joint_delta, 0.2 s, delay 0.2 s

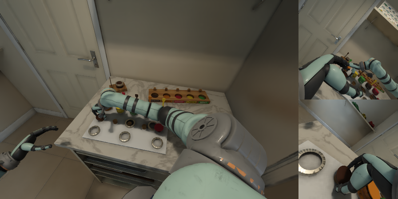R joints 37 35 -27 83 59 -74 33, 573 -216 31, 0 0 -100, 95 31 0, 34, tips 13 7 105, 13 69 105, 5 37 62. L joints 42 23 -31 63 146 -67 17, 511 2 150, -50 -86 -3, -86 50 0, 68, tips 13 1 104, 18 -80 105, 4 -80 105. Torso joints 333. Base. Head -48 41. Camera 74 -63 589, 48 -56 -68, -74 -67 3

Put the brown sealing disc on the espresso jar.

R500500500500500500500496t500502500i500497500m500500498 L500500500500500500500501t500500500i500500500m500500500 B500500500
